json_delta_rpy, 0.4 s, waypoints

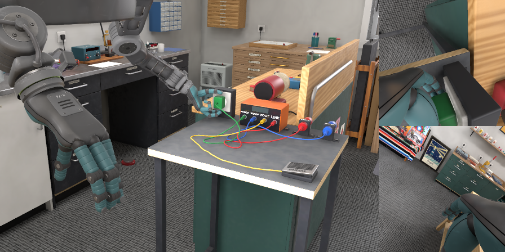R 359 -288 248, 0 0 -100, 100 0 0, 96, tips 15 -12 123, 21 106 124, 4 106 125, -13 107 122. L -32 744 75, 90 44 -1, 1 1 100, 68, tips 15 -5 124, 24 -88 126, 6 -88 125, -10 -41 63. Base. Camera 760 -609 508, -54 78 -33, 82 58 1

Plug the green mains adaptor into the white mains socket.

{"left": {"position": {"x": -9.1, "y": -5.2, "z": 0.0}, "grip": 0.69, "thumb": {"thumb_x": 0.0, "thumb_y": -1.5, "thumb_z": -0.1}, "index": {"index_x": -0.2, "index_y": 0.4, "index_z": 0.0}, "middle": {"middle_x": -0.1, "middle_y": 0.4, "middle_z": 0.0}, "ring": {"ring_x": 0.0, "ring_y": 0.7, "ring_z": 2.8}}, "base": {"forward": 0.0, "left": 0.1, "turn_left": 0.0}}
